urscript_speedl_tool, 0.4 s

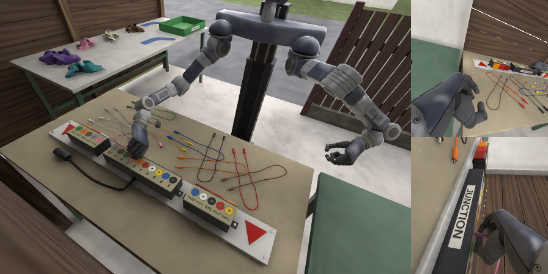R -271 620 500, -55 59 -59, 65 -14 -74, 1, tips 16 35 107, 19 57 109, 7 46 62, -10 44 55, -22 42 50. L 518 561 510, -76 57 31, 37 0 93, 10, tips 17 -29 106, 18 -65 108, 6 -43 75, -10 -40 66, -21 -39 60. Base. Camera 1482, 4 70 72, 100 -6 0

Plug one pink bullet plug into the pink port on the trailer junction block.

speedl(in_tool([0.012, 0.002, 0.006, 0.09, -0.07, -0.13]), a=5) # right
rq_move(254) # right
set_thumb([0.007, 0.025, -0.023]) # right
set_index([0.006, -0.020, -0.025]) # right
set_middle([0.000, 0.000, 0.000]) # right
set_ring([0.000, 0.000, 0.000]) # right
set_little([0.000, 0.000, 0.000]) # right
speedl(in_tool([0.000, 0.001, 0.000, 0.00, 0.00, 0.00]), a=5) # left
rq_move(227) # left
set_thumb([0.000, 0.000, 0.000]) # left
set_index([0.000, 0.000, 0.000]) # left
set_middle([0.000, 0.000, 0.000]) # left
set_ring([0.000, 0.000, 0.000]) # left
set_little([0.000, 0.000, 0.000]) # left
set_base([0.000, 0.000, 0.000])
